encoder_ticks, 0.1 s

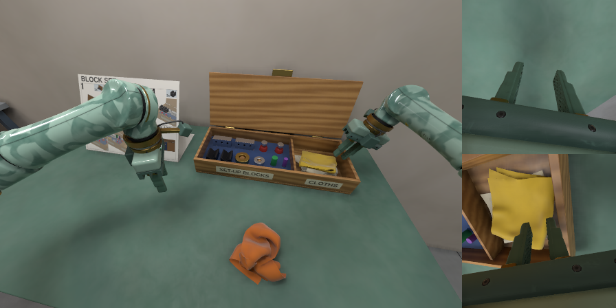R joints 78 49 -58 62 124 -110 54, 591 -387 942, 7 32 -94, -17 -93 -33, 21. L joints 85 42 -68 115 135 -134 45, 439 179 994, 0 1 -100, -97 -24 0, 43. Torso joints 301. Base. Head 0 43. Camera 164 0 1342, 73 0 -68, 0 -100 0
2932,2609,1387,2748,3457,801,2665,21,3009,2526,1271,3362,3586,518,2559,43,301,0,0,2048,2047,2537

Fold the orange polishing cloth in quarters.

2957,2617,1383,2750,3478,767,2685,24,3010,2526,1271,3362,3586,518,2559,43,301,0,0,2048,2048,2537
